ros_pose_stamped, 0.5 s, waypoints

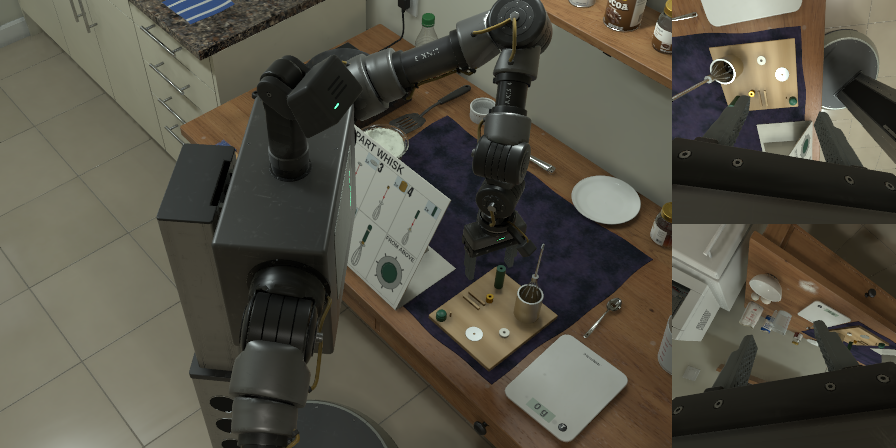R 472 -419 248, 55 59 -59, -81 21 -55, 66. L 401 122 274, 0 0 -100, -89 -46 0, 75. Base. Camera 282 -963 1570, -11 66 -74, 99 13 -4
right_pose: {position: {x: 0.4724, y: -0.4194, z: 0.2481}, orientation: {x: -0.628, y: 0.633, z: 0.017, w: 0.452}}
right_gripper: {position: 0.0663}
left_pose: {position: {x: 0.4005, y: 0.1219, z: 0.2739}, orientation: {x: 0.855, y: -0.518, z: 0.002, w: 0.001}}
left_gripper: {position: 0.0753}
base: {forward: 0.0000, left: 0.0000, turn_left: 0.000}

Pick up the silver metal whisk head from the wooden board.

right_pose: {position: {x: 0.5023, y: -0.2792, z: 0.2089}, orientation: {x: -0.747, y: 0.386, z: -0.121, w: 0.528}}
left_pose: {position: {x: 0.4085, y: 0.1825, z: 0.2595}, orientation: {x: 1.000, y: 0.005, z: 0.002, w: 0.001}}
left_gripper: {position: 0.0702}
